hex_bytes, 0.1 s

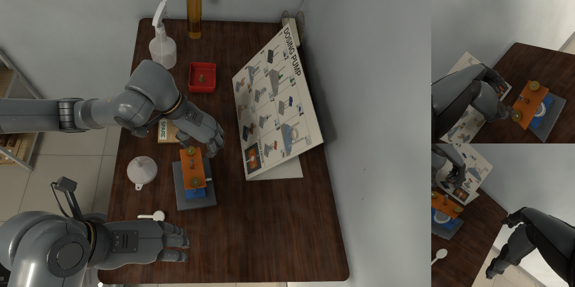R -93 560 69, 6 100 -1, 99 -6 9, 96, tips 17 -13 122, 29 103 124, 6 107 125, -18 107 121. L -10 625 303, -1 100 1, -96 -2 27, 43, tips 17 -17 124, 26 -77 125, 6 -77 124, -15 -77 121. Camera 844, 5 89 45, 100 -5 0

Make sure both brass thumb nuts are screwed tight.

80080080080080080000080080080080080080080080080080080080089D7EB7DD8027FA7228DF800800800800800800800800800800800800
